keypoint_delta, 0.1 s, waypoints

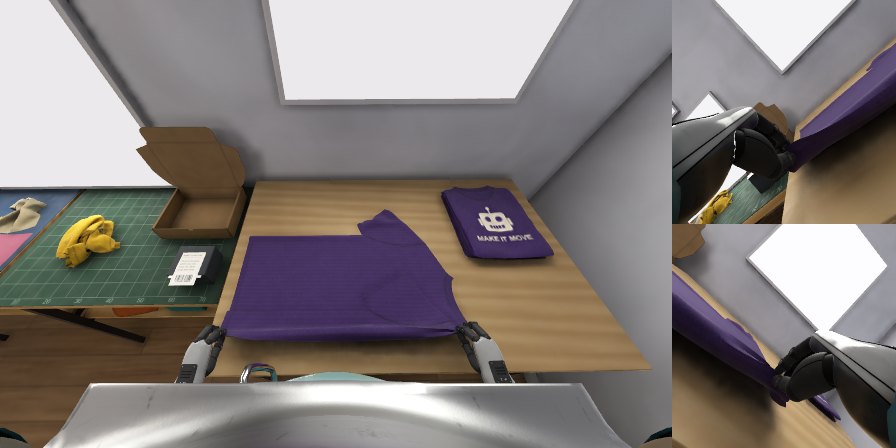R 326 631 129, -1 77 64, -1 -64 77, 0, tips 18 45 122, 22 60 126, 4 58 126. L -296 633 123, 0 77 63, 1 63 -77, 0, tips 17 -44 121, 21 -59 125, 4 -56 125. Base. Head 0 52. Camera 689, 0 79 62, 100 0 0

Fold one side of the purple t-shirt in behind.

R500525485501502497501502497t503529482i497473487m500487493 L500524485500505494500500502t503471483i499526487m500512494 B500499500 E501501
